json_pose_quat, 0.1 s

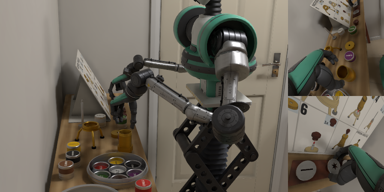R 342 -448 44, 0 -1 -100, 85 -52 1, 43, tips 15 17 124, 24 75 125, 6 75 125, -10 40 59, -21 40 54. L 351 111 122, 0 0 -100, -57 82 0, 60, tips 15 -9 124, 24 -84 126, 6 -84 125, -10 -40 66, -22 -39 60. Base. Camera 461 1424 633, -13 -95 -30, -99 13 2
{"right": {"position": [0.342, -0.448, 0.044], "rotation": [0.004, 0.872, 0.489, -0.001], "gripper": 0.043, "thumb": [0.015, 0.017, 0.124], "index": [0.024, 0.075, 0.125], "middle": [0.006, 0.075, 0.125], "ring": [-0.010, 0.040, 0.059], "little": [-0.021, 0.040, 0.054]}, "left": {"position": [0.351, 0.111, 0.122], "rotation": [0.001, -0.300, 0.954, -0.002], "gripper": 0.060, "thumb": [0.015, -0.009, 0.124], "index": [0.024, -0.084, 0.126], "middle": [0.006, -0.084, 0.125], "ring": [-0.010, -0.040, 0.066], "little": [-0.022, -0.039, 0.060]}, "base": [0.000, 0.000, 0.000]}

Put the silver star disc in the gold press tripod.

{"right": {"position": [0.342, -0.448, 0.049], "rotation": [0.000, 0.864, 0.504, 0.002], "gripper": 0.028, "thumb": [0.016, 0.034, 0.122], "index": [0.023, 0.067, 0.124], "middle": [0.006, 0.067, 0.123], "ring": [-0.010, 0.041, 0.057], "little": [-0.021, 0.041, 0.052]}, "left": {"thumb": [0.015, -0.010, 0.125], "ring": [-0.010, -0.041, 0.066], "little": [-0.021, -0.039, 0.060]}}
